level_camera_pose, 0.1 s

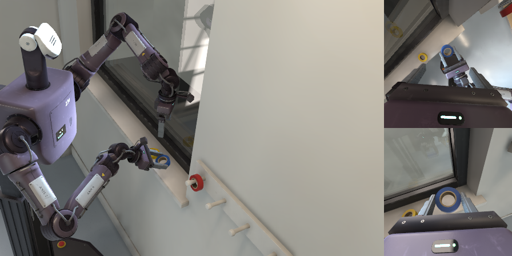R -11 1016 1159, 83 44 35, 34 10 -93, 61. L -13 831 1158, 0 100 0, -19 0 -98, 110. Camera 1146, 7 58 81, 99 -11 0
R497754540583544535534510407061 L497708539500600500481500402110

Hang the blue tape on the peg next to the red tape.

R497749527588530536533515407052
